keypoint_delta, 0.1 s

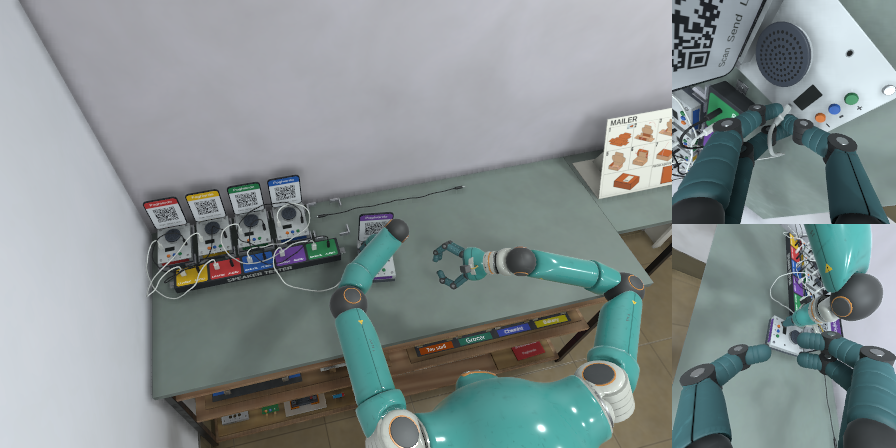R 270 1145 697, -79 55 28, -18 -64 74, 25, tips 0 -21 130, 12 21 130, -12 21 131. L 83 1318 829, -33 93 18, 63 36 -69, 0, tips 0 5 142, 12 -9 146, -12 3 144. Base. Camera 1388, -1 80 59, 100 1 0

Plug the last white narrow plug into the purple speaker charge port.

R499500501501502496500496503t500500500i500500500m500500500 L498508500500500498500500498t500478486i500524488m500517489
